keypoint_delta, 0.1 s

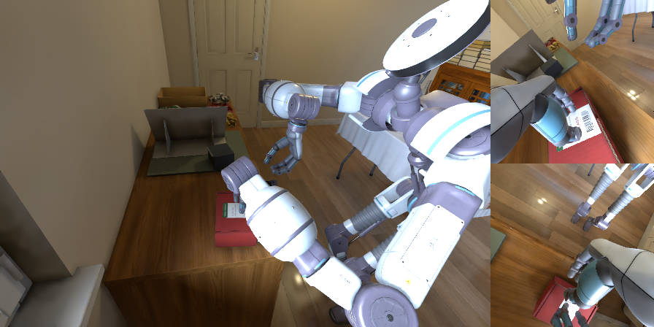R 123 513 756, -72 68 -10, 68 73 3, 24, tips 22 35 153, 30 80 154, 6 80 155. L 7 618 642, -1 100 0, 11 0 -99, 36, tips 22 -30 154, 30 -86 155, 6 -87 155. Base. Camera 726, 2 56 83, 100 -4 0

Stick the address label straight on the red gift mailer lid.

R500500500497497500503503500t500499500i500500500m500500500 L512509501502501495501501504t500500499i500500500m500500500 B500500500
